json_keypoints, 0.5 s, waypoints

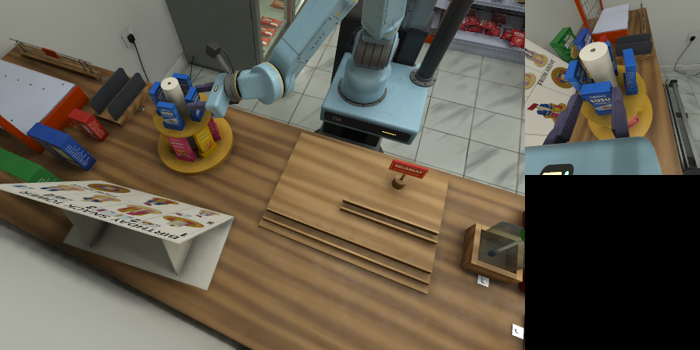R 471 -351 1067, 17 -94 -30, -98 -18 1, 45. Base. Camera 887 39 1604, -42 -25 -87, -40 92 -7
{"arm": {"points": [451.1, -238.0, 1103.3, 503.2, -345.0, 1067.2, 439.1, -356.6, 1067.8]}, "base": [0.0, 0.0, 0.000]}

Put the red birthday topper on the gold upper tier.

{"arm": {"points": [449.2, -212.4, 1144.5, 502.4, -318.5, 1107.5, 438.4, -330.8, 1108.0]}, "base": [0.0, 0.1, 0.000]}
